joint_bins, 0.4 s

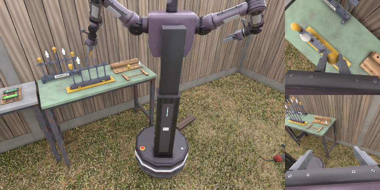R joints 46 136 -82 107 -8 78 -126, 265 -485 1184, 45 74 -49, 86 -52 0, 110. L joints 24 137 -63 119 -38 4 -17, 244 628 1086, 14 33 -93, 92 -38 0, 27. Torso joints 829. Base. Camera -1188 164 1615, 83 1 -56, 1 -100 0

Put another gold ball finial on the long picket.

128 128 128 128 128 128 128 255 133 136 114 118 130 139 125 0 128 128 128 128
